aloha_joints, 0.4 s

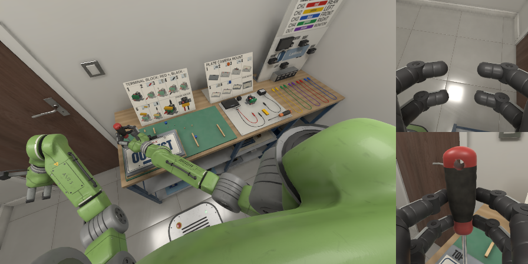R joints -37 -31 82 35 46 1 44, 580 169 216, 81 58 -6, 58 -81 0, 25, tips 18 -20 146, 18 21 147, -18 18 146, -18 -16 146. L joints 18 -8 56 75 4 -135 -160, 435 500 216, -10 70 -71, 99 15 0, 30, tips 18 23 130, 18 -23 131, -18 -23 130, -18 23 130. Torso joints 787. Base. Camera 99 -27 763, 52 -22 -82, -39 -92 0
[0.321, -0.147, 0.976, 1.317, 0.069, -2.357, -2.790, 0.24, 0.018, 0.023, 0.130, 0.018, -0.023, 0.131, -0.018, -0.023, 0.130, -0.018, 0.023, 0.130, -0.640, -0.543, 1.428, 0.612, 0.800, 0.026, 0.762, 0.20, 0.018, -0.020, 0.146, 0.018, 0.021, 0.147, -0.018, 0.018, 0.146, -0.018, -0.016, 0.146, 0.787, 0.000, 0.000, 0.000]

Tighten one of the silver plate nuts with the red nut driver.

[0.321, -0.118, 0.904, 1.373, 0.079, -2.373, -2.789, 0.24, 0.018, 0.023, 0.130, 0.018, -0.023, 0.130, -0.018, -0.023, 0.130, -0.018, 0.023, 0.130, -0.687, -0.556, 1.527, 0.473, 1.062, 0.171, 0.438, 0.08, 0.018, 0.006, 0.134, 0.018, -0.019, 0.125, -0.017, -0.018, 0.125, -0.018, 0.019, 0.127, 0.790, 0.000, 0.000, 0.000]
